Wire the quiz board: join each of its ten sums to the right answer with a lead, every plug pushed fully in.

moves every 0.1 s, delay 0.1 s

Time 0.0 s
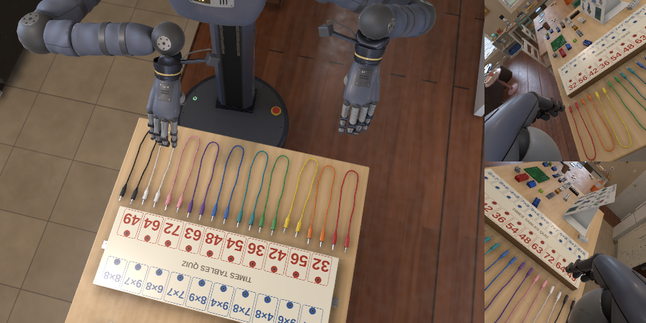C568 R453758379500600500482500402096t515488623i521606624m504606625r487607622l472604602e378719417 L557748383500600500518500598096t515512623i521394624m504394625r487393622l472396602e609749450

hold
Lm500502500
Li498500500m500519499r500511501l500502501
Li496500500m500544485r500542494l502524507
Li495500500m501555462r502563467l506554496
Lm502540457r503550448l507560468
Li498500500m502517470l505537455
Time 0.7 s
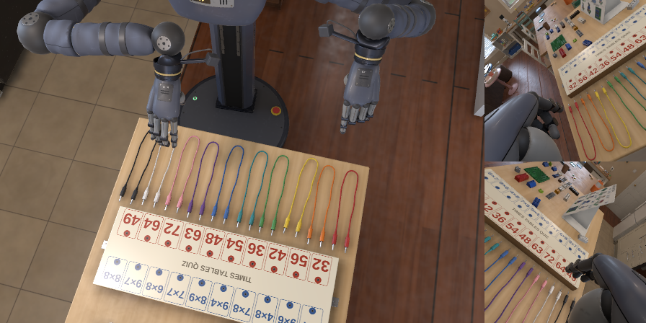C568 R453758379500600500482500402096t515488623i521606624m504606625r487607622l472604602e378719417 L557748383500600500518500598076t515512623i517395624m505448599r488451602l476439605e609749450

Ll501510465
Lm500501494l500500486
Lm500500495r500499495l500499494
Rm500498500
Ri498500500m500481499r500489501l500498501
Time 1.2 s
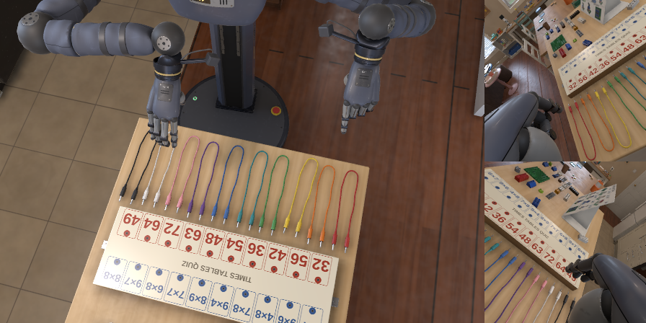C568 R453758379500600500482500402096t515488623i521606624m504606625r487607622l472604602e378719417 L557748383500600500518500598072t515512623i515394624m506457575r490460568l479461561e609749450

Ri496500500m500456485r500458494l502476507
Ri495500500m502445462r502437467l506446496
Rm502460457r503450448l507440468
Ri498500500m502483470l505463455
Rl501490465
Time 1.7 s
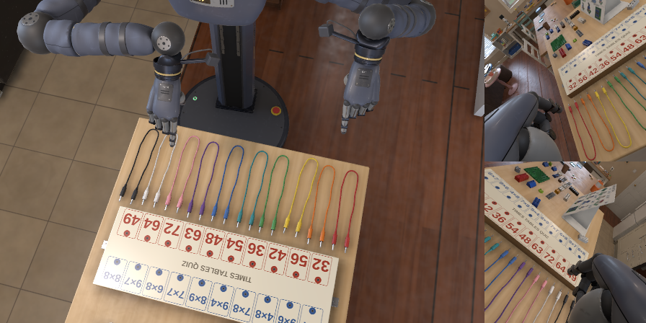C568 R453758379500600500482500402072t515488623i516604624m506545585r490540580l478541586e378719417 L557748383500600500518500598072t515512623i515394624m506457574r490460566l479461560e609749450

Rm500499494l500500486
Rm500500495r500501495l500501494
B499500503
B496500512
B493500525
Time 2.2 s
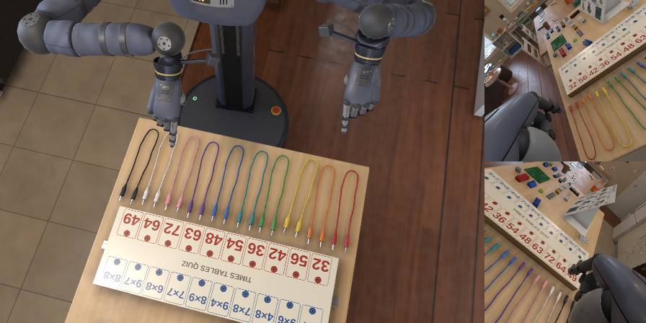C568 R454758379500600500483500402072t515488623i515606624m506543574r490540567l478539560e378719417 L558748384500600500517500598072t515512623i515394624m506457574r490460566l479461560e609749450

B489500537
R503499502 L503500503 B485499547
B482499557
B480499564
L500499501 B479499570
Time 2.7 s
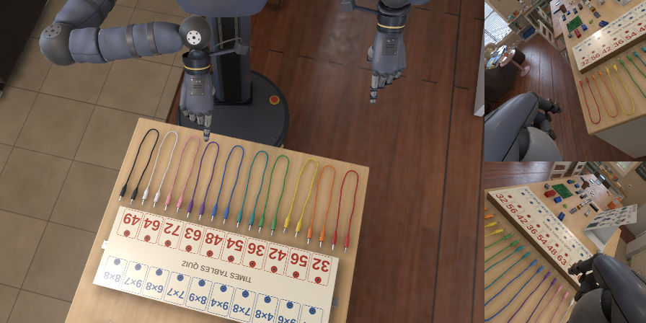C568 R475758384500600500500500400072t515488623i515606624m506543574r490540566l479539560e392719410 L577748406500600500500500600072t515512623i515394624m506457574r490460566l479461560e615749477

L499499501 B477498575
B476498577
B476498576
R500499501 B477498574
B478498571
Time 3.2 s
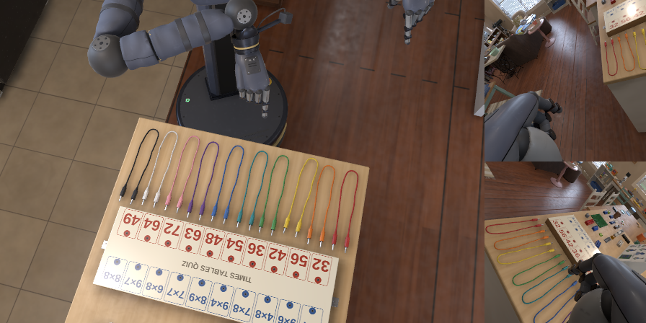C568 R508758401500600500528500404072t515488623i515606624m506543574r490540566l479539560e420719401 L599748451500600500472500596072t515512623i515394624m506457574r490460566l479461560e615749528

B480499564
B482499557
B484499549
B488499540
R499500499 B491499528
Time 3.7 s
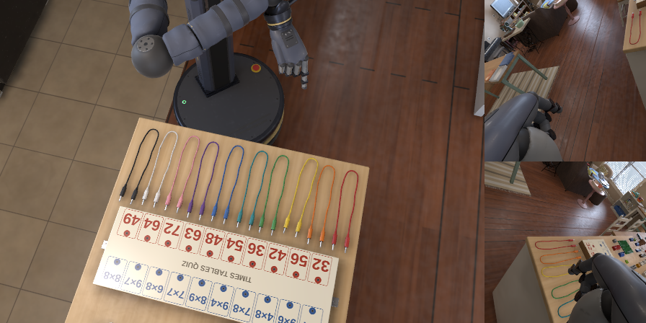C568 R528758419500600500549500413072t515488623i515606624m506543574r490540566l479539560e444719400 L606748488500600500451500587072t515512623i515394624m506457574r490460566l479461560e604750569

R499501498 L500500497 B495500516
R498501497 L499500496
hold
hold
hold
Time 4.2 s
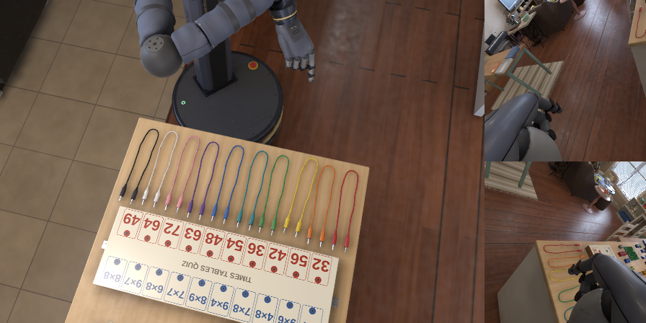C568 R531758422500600500552500415072t515488623i515606624m506543574r490540566l479539560e449719401 L606748494500600500448500585072t515512623i515394624m506457574r490460566l479461560e600749578

hold
hold
hold
L500500499
R500500500
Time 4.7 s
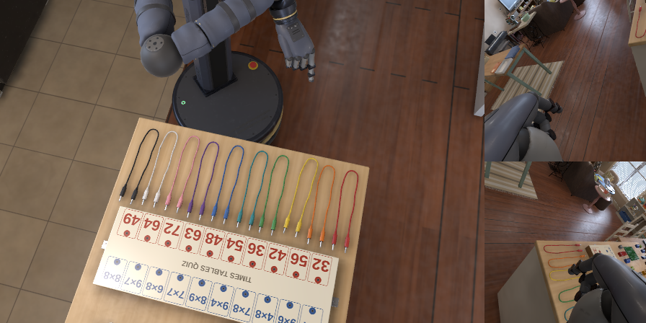C568 R531758423500600500552500415072t515488623i515606624m506543574r490540566l479539560e449719401 L606748494500600500448500585072t515512623i515394624m506457574r490460566l479461560e600749578

hold
B502500500
B509500502
B520500505
B531500508
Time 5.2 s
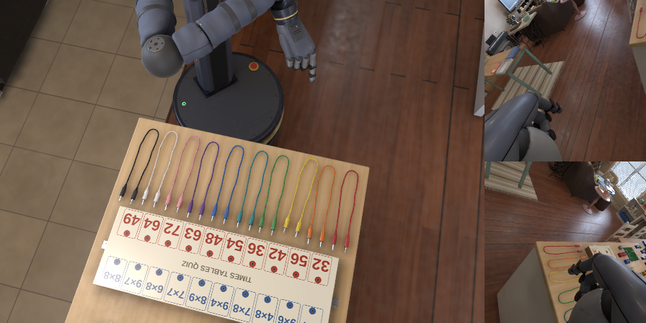C568 R532758422500600500552500415072t515488623i515606624m506543574r490540566l479539560e451719400 L607748493500600500448500585072t515512623i515394624m506457574r490460566l479461560e601749577

B541500511
B550501514
R501501498 B558501515
B562501515
B564501515
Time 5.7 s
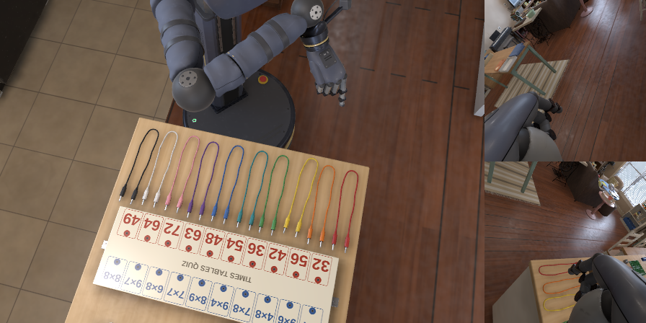C568 R551758402500600500556500417072t515488623i515606624m506543574r490540566l479539560e469719379 L623748477500600500444500583072t515512623i515394624m506457574r490460566l479461560e612749562

B565501515
B563501514
B559501514
B552501512
B544501510
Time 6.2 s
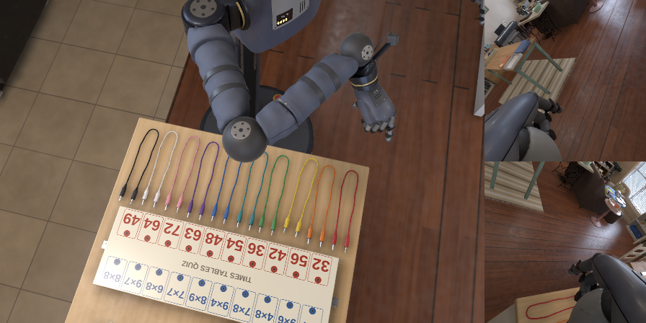C568 R577758377500600500561500421072t515488623i515606624m506543574r490540566l479539560e496719350 L644748456500600500439500579072t515512623i515394624m506457574r490460566l479461560e628749541

B534500507
B523500504
B511500503
hold
hold
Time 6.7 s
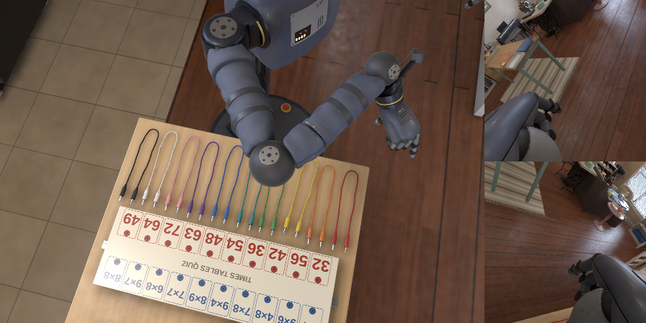C568 R588758368500600500562500422072t515488623i515606624m506543574r490540566l479539560e509719337 L653748448500600500438500578072t515512623i515394624m506457574r490460566l479461560e636749532

hold
hold
hold
B500500499
B500500493
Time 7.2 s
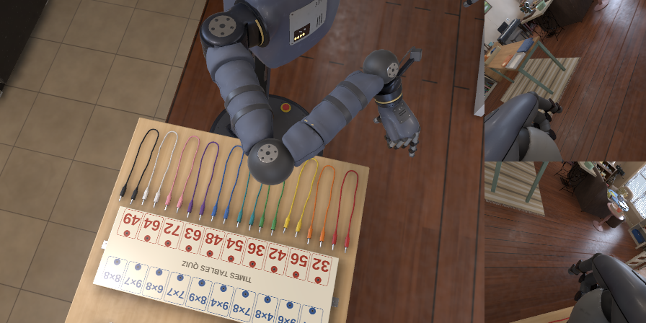C568 R587758368500600500562500422072t515488623i515606624m506543574r490540566l479539560e509719337 L653748449500600500438500578072t515512623i515394624m506457574r490460566l479461560e636749532

B500500484
B500500472
B500500462
R499500498 L499500497 B500500453
R498500499 B500500446
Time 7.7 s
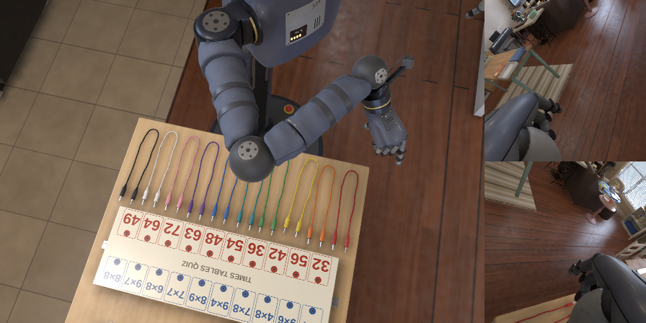C568 R578758363500600500555500416072t515488623i515606624m506543574r490540566l479539560e499719338 L651748437500600500445500584072t515512623i515394624m506457574r490460566l479461560e641749523

B500500439
R499500500 L499499500 B500500432
B501500427
R499500499 B501500424
B500500422
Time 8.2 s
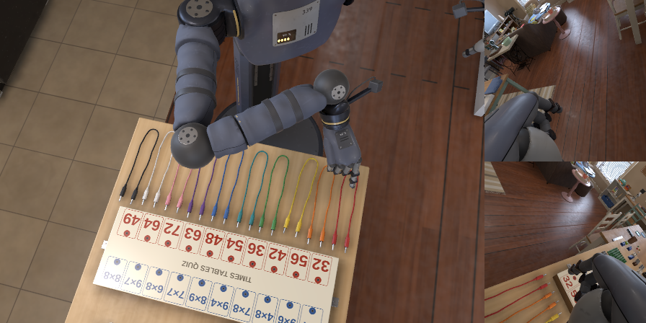C568 R550758350500600500532500405072t515488623i515606624m506543574r490540566l479539560e469719346 L639748404500600500468500595072t515512623i515394624m506457574r490460566l479461560e652748491

B500500421
L499499501 B500500421
B500500423
B500500426
B500500431
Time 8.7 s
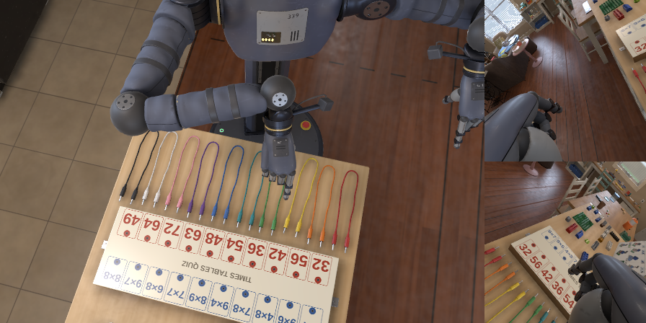C568 R515758346500600500503500400072t515488623i515606624m506543574r490540566l479539560e436719365 L616748370500600500497500600072t515512623i515394624m506457574r490460566l479461560e654748450

B500500437
L501500501 B501500445
B501500453
R501500500 B500500461
B500500471
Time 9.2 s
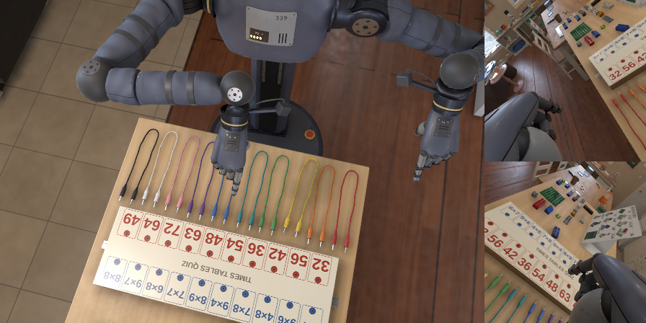C568 R490758348500600500482500402072t515488623i515606624m506543574r490540566l479539560e416719386 L594748351500600500518500598072t515512623i515394624m506457574r490460566l479461560e647748419

L501500501 B500500481
B500500492
R502500500 L502500501
hold
hold
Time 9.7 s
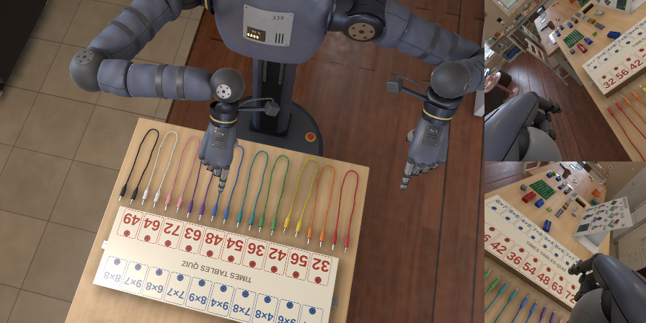C568 R485758350500600500477500403072t515488623i515606624m506543574r490540566l479539560e412719392 L589748348500600500523500597072t515512623i515394624m506457574r490460566l479461560e644749411

hold
hold
hold
R501501501501500499500
R503503503502501497500
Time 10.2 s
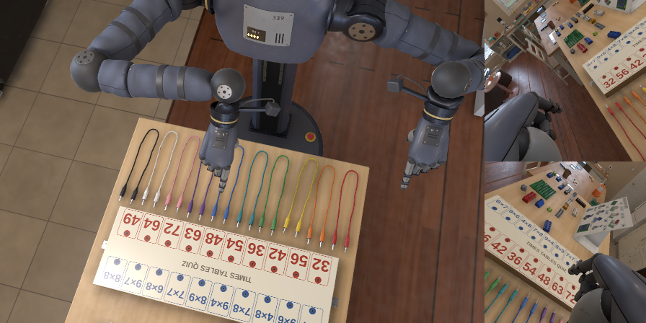C568 R485758350500600500477500403072t515488623i515606624m506543574r490540566l479539560e412719392 L589748348500600500523500597072t515512623i515394624m506457574r490460566l479461560e644749412

R505505505504502494500
R507506508507502490500e495505503
R509507510509503488500e496504503
R512507512511504485500e496509503
R515507515513505482500e493512505
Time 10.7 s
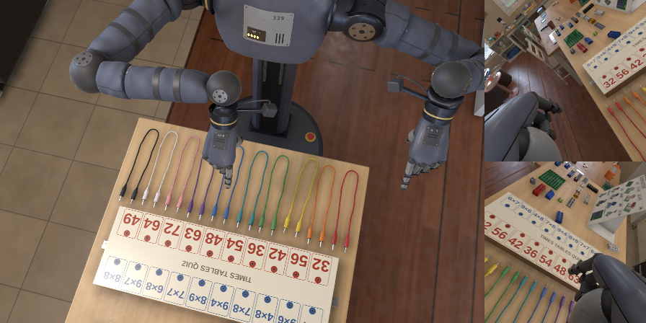C568 R490761354517598512474516405072t515488623i515606624m506543574r490540566l479539560e410721392 L589748348500600500523500597072t515512623i515394624m506457574r490460566l479461560e644749412

R517505517515507480500e493512505
R519503520518508478500e492515506
R521498521521510476500e491516507
R522494522523511475500e493515507
R523488523526513474500e492514508
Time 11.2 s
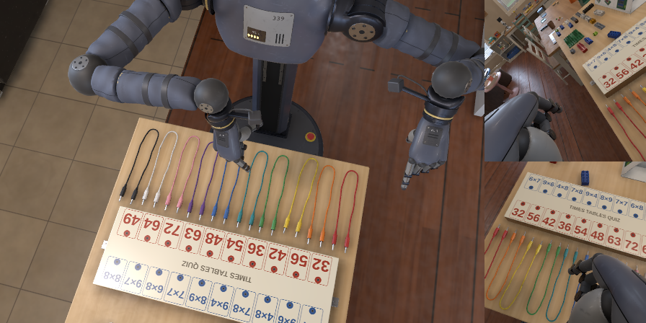C568 R502761365557575535475556421072t515488623i515606624m506543574r490540566l479539560e407728395 L589748348500600500523500597072t515512623i515394624m506457574r490460566l479461560e644749412

R523483522529515473500e490518510
R521476519532516472500e492519510
R518470515535517472500e491517511
R515465510538518472500e491516512
R510461504541518473500e491517513
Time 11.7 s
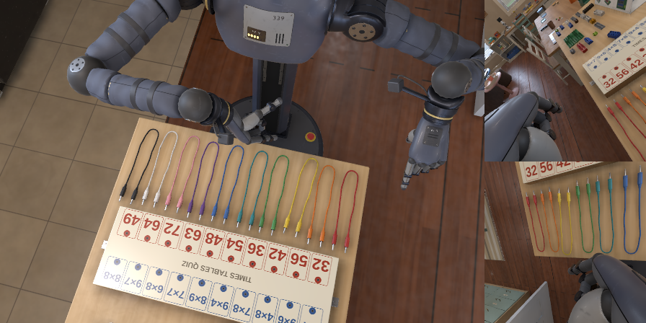C568 R515747376592512537499596473072t515488623i515606624m506543574r490540566l479539560e402737400 L589748348500600500523500597072t515512623i515394624m506457574r490460566l479461560e644749412

R504459497544518473500e491517514
R497459488547518473500e491518515
R490461480550517474500e492518515
R483465472552516475500e493517515
R477472466553515475500e494518516
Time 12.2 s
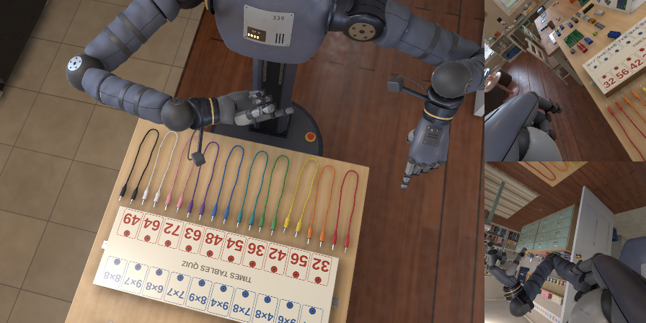C568 R514723368587453485548575546072t515488623i515606624m506543574r490540566l479539560e397745408 L589748348500600500523500597072t515512623i515394624m506457574r490460566l479461560e644749412

R472480462554514475500e493516517
R468489459554512474500e493514517
R465499458553511474500
R463510459551511476500
R464520461549512477500e495512517
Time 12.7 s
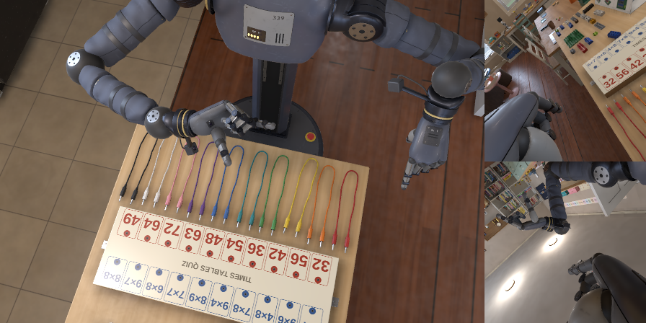C568 R496717344555470422577481561072t515488623i515606624m506543574r490540566l479539560e394753416 L589748348500600500523500597072t515512623i515394624m506457574r490460566l479461560e644749412

R465531464546514480500e495510516
R469541471542516487500
R475548480536516495500
R481549489529514502500e498505509
R485549496524512509500e499505507
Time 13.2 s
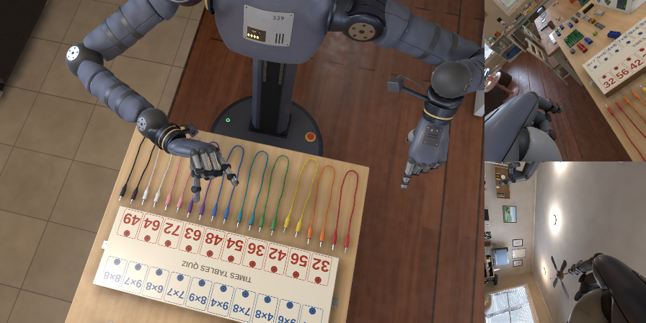C568 R478739328528528408575434503072t515488623i515606624m506543574r490540566l479539560e391757424 L589748348500600500523500597072t515512623i515394624m506457574r490460566l479461560e644749412

R489547503520509514500e499503505
R491543508516506516500e498501504
R492539512514503517500e498500503
R493535514513501517500e499500502
R493531515511499516500e499500502
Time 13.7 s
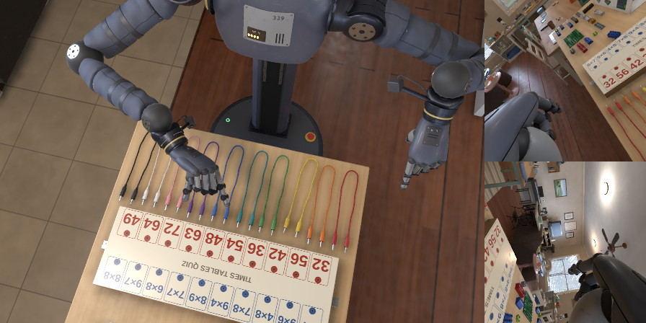C568 R472764331505561421588460475072t515488623i515606624m506543574r490540566l479539560e390758427 L589748348500600500523500597072t515512623i515394624m506457574r490460566l479461560e644749412

R494527515510498515500e499500501
R494522515508497513500e499499501
R495518513507497511500e499499500
R496515512506497510500
R497510509505498507500e501500499
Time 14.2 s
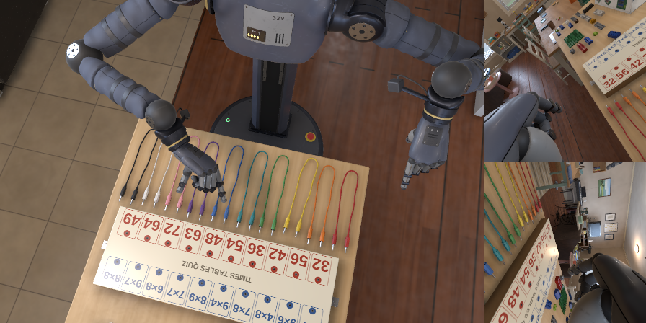C568 R468778340491572431596487475072t515488623i515606624m506543574r490540566l479539560e390759428 L589748348500600500523500597072t515512623i515394624m506457574r490460566l479461560e644749412

R498507506503499505500
R499504504502499503500
hold
R499500500
hold
hold
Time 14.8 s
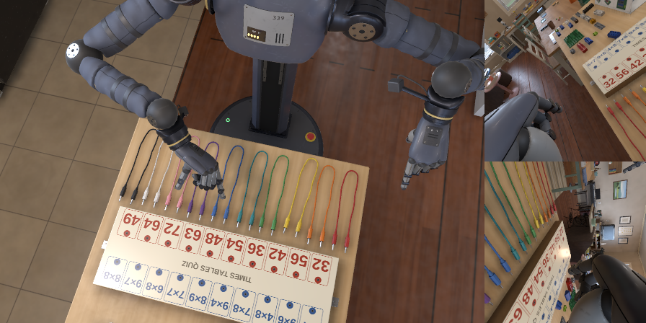C568 R467781342488574434597495476072t515488623i515606624m506543574r490540566l479539560e390758428 L589748348500600500523500597072t515512623i515394624m506457574r490460566l479461560e644749412

R502502500t500504501i500496501 L492504499498504499500t500496501i500504501
R504504499t500512501i500489501 L482510498496509498500t500488502i500511502
R505506499i500488501 L474514493493514497500t500489501i500512501
R506508499t500513500i500487500 L469518488491517496500t500488500i500513500
R507509498t500512500i500487500 L464521484490520495500t500490500i500511500
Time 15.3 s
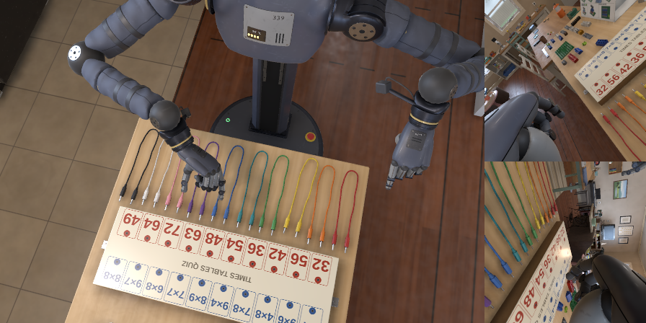C568 R469783342488574434597495476054t515499624i515593625m506543574r490540566l479539560e391759427 L581753345503600492538506592054t515501625i515407626m506457574r490460566l479461560e644749411

R507510498t500513500i500487500 L460523482489522494500t500489500i500512500e507465493
R506509499t500513500i500487500 L465521485490519496500t500488500i500512500e502471490
R505507499t500512500i500488500 L471517491492515497500t500489500i500512500e494507486
R504506499t500510500i500488500 L471514494492514498500t500490500i500512500
R504507499t500508500i500489500 L471515494493514498500t500491500i500512500
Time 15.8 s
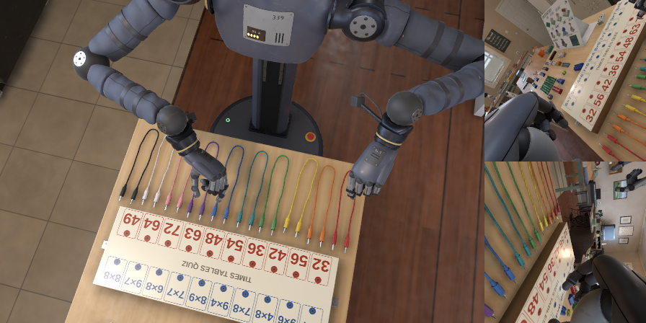C568 R472788341488574434597495476025t515519624i515573625m506543574r490540566l479539560e393763426 L563764338507596474567514572028t515484625i515426626m506457574r490460566l479461560e644740406

R506509499t500509500i500496500 L463521497491518496500t500491500i500505500
R508513499t500505500i500498500 L450529501488524494500t500493500i500503500
R508515498t501509498i501489497m500500499r500500499l500500499 L443533506486528493500t500490498i501512497m500500499r500500499l500500499
R507515498t500503500i500497500m500501500r500500499l501500500 L443535509486529493500t500496500i500503500m500499500r499500500l501500500
R507515499t501511497i501491497m500500499r500500499l500500499 L446535505486528494500t501490497i501509497m500500499r500500499l500500499
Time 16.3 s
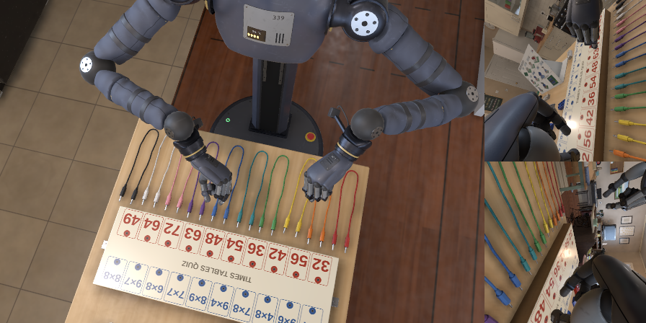C568 R476794340488574434597495476007t516530624i516560624m506543574r490540566l478539559e396767425 L538778337501589454592517535007t515470624i516440624m506457574r490460566l479461559e632761396

R507515499t499497501i499504501m500500501 L449535498487526494500t500502500i499496501m500500501r499500500l501500500
R506515499t500504499i500496499m500499500 L453534494489523494500t499502501i499496501r500500501l500500501
R504514499t499495502i499506502m500500501r500500501l500500501 L456533493490521495500r500500501l500500501
R503512499i499504501 L462531494491518496500t500501501
R502511500 L469528495493514497500
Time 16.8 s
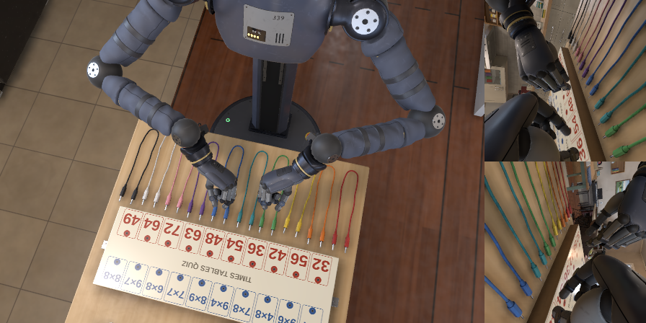C568 R479802339488574434597495476005t515532624i516561625m506543574r490540566l478539559e400771425 L511796335486577438599508488009t515470625i515437625m506456575r490460567l479461560e615775388

R502508500t500499500 L477524496496509499500
R501506500 L485520498498505500500
R500504500 L492514499
R500502500
hold
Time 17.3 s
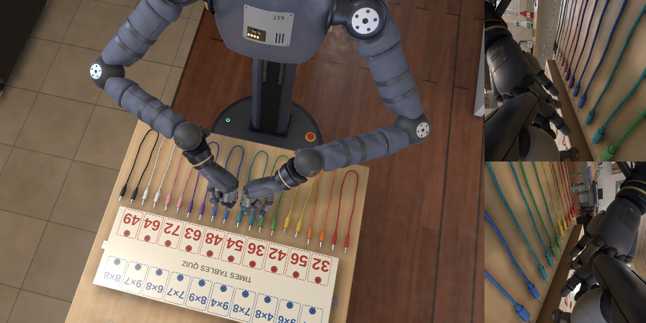C568 R479806339488574434597495476009t515530624i515563625m506544574r490540566l478539560e401773426 L501806334480574436597505476009t515470625i515437625m506456575r490460567l478461560e606779385

hold
L501509501495499501500
L500518502489499503500
L500521503487499503500
L500520503487499503500
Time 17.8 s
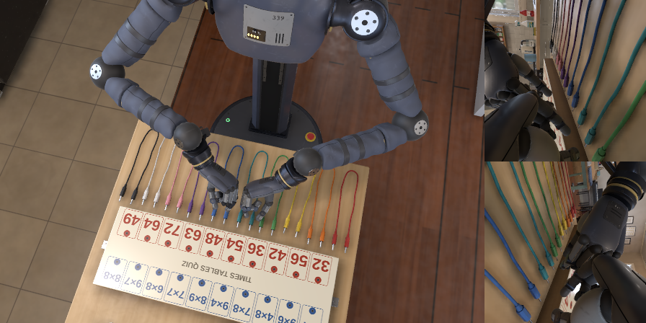C568 R479806339488574434597495476009t515530624i515563625m506544574r490540566l478539560e401773426 L501811334479567429597506476009t515470625i515437625m506456575r490460567l478461560e607782389

L500517502491500502500
L500513501495500501500
L500509500
L501508500
hold
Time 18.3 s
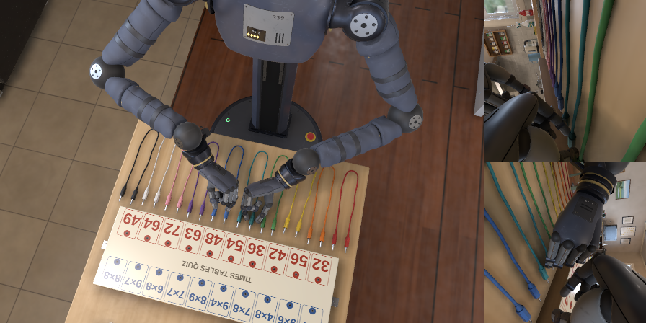C568 R479806339488574434597495476009t515530624i515563625m506544574r490540566l478539560e401773426 L501818334478557421597505476008t515470625i515437625m506456575r490460567l478461560e607788398

hold
Lt502501500
hold
L500501500t503501500
L500503500
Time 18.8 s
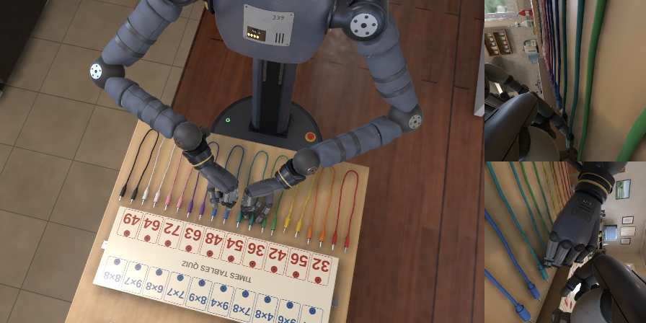C568 R479806339488574434597495476009t515530624i515563625m506544574r490540566l478539560e401773426 L501819334478557421597505476008t513470624i515437625m506456575r490460567l478461560e607788398

L500504500t504501500
L500504500
hold
Lt506501501
hold
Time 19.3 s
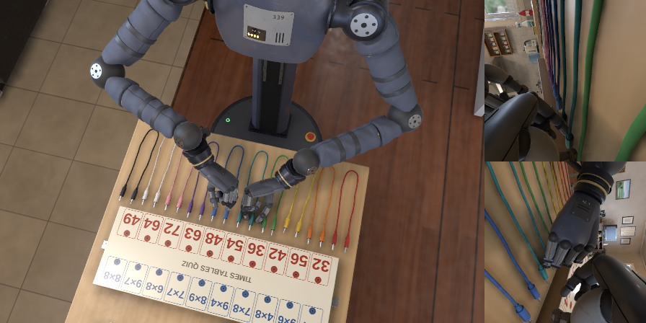C568 R479806339488574434597495476009t515530624i515563625m506544574r490540566l478539560e401773426 L501819334477557421597505476008t513470624i515437625m506456575r490460567l478461560e607788398

Li500499500
L500503500t507501501
L500502499
Lt508501500
Lt508501500
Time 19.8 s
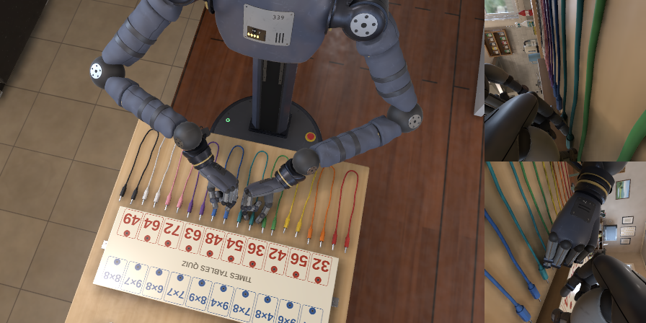C568 R479806339488574434597495476009t515530624i515563625m506544574r490540566l478539560e401773426 L501818334478557421597505476009t513470624i515436625m506456575r490460567l478461560e606788398

hold
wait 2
Lt504497500i500503500
Lt502496500i500504500
Lt501496500i500504500
Lt502495500i501505500
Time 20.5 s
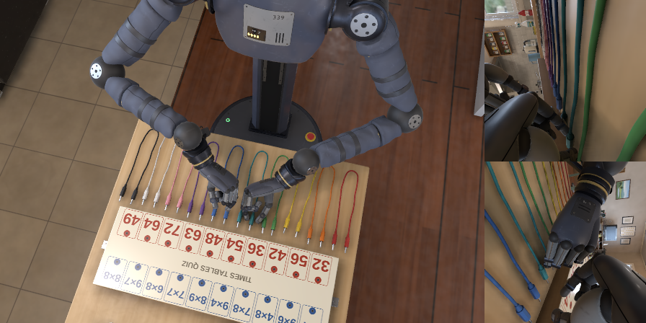C568 R479806339488574434597495476009t515530624i515563625m506544574r490540566l478539560e401773426 L501819334478557421597505476007t513469624i515439625m506456574r490460567l478461560e606788398

L500502500t502495500i501505500
Lt502495500i501506500
Lt502495500i501507500
Lt502497499i501505498r500500499
Lt502492497i502510496m500500498r500500498l500500498
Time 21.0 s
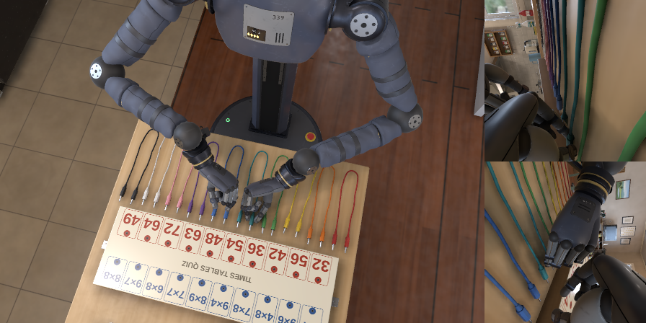C568 R479806339488574434597495476009t515530624i515563625m506544574r490540566l478539560e401773426 L501818335477557421597505476001t513465625i516442627m506456574r490460567l478461560e607788398

Lt503487496i503514494m500500497r500500497l501500497
L501502500t503487496m500500497r500500497
L503497499t502487496i502515495m500500497r500500497l501499497
R502500500 L507492498m500500497r500500497
R512502498498500500500 L518487495t501490497i502513496m500500497r500500497l500500498
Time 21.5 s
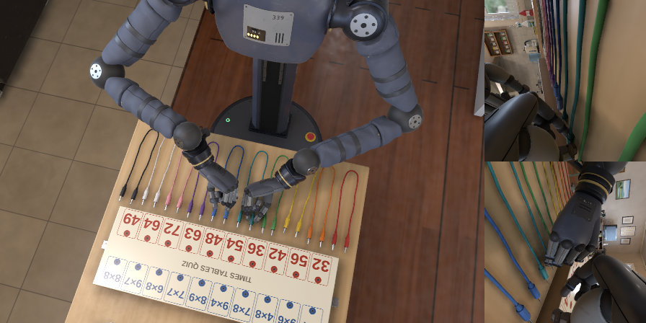C568 R479806339488574434597495476009t515530624i515563625m506544574r490540566l478539560e401773426 L501818334478557421597505476000t514464624i516443626m506456571r490460563l479460557e607788398

R522506495496500501500 L528488494t501493498i502509497m500500497r500500497l500500498
R529512494495500501500 L531491493t501494498i501507497m500500497l500500498
R530514493496500501500 L528495493m500500497r500499498l500499498
R519510496 L516498496i501507498
R506503499499500500500 Lr500498500
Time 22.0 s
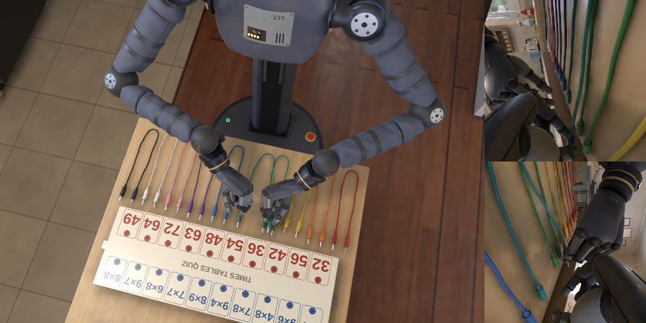C568 R491810336487570430597495477009t515530624i515563625m506544574r490540566l478539560e411781423 L514813331478557421597505476001t514465624i516443626m506456566r490460559l478460553e619778397

R499500501499500500500 L499500500
hold
R500500500
R501501499
R500506500496501501500
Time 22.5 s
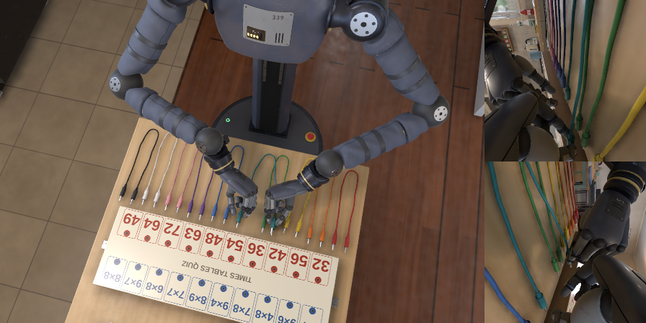C568 R492811336487569429597495477009t515530624i515563625m506544574r490540566l478539560e412782422 L515813331478557421597505476001t514465624i516443626m507456565r490458559l478459553e620777396

R498511500492502502500
R498513501491503502500
R499513501491503502500
R500512501494502502500
R500510500497501501500
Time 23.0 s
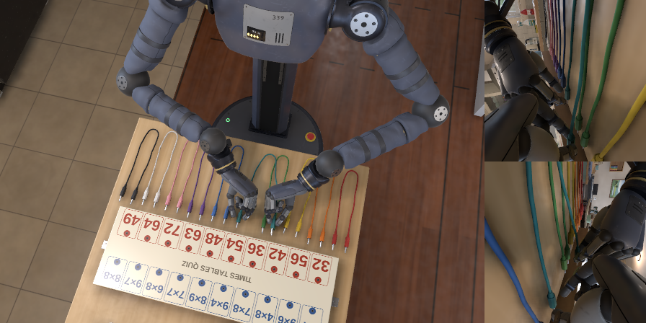C568 R491816336482560422596495474009t515530624i515563625m506544575r490540566l478539560e416789429 L515813331478557421597505476001t514465624i516443626m507456565r490458559l478459553e620777396

R500508500
R500505500
hold
hold
Rt504499500
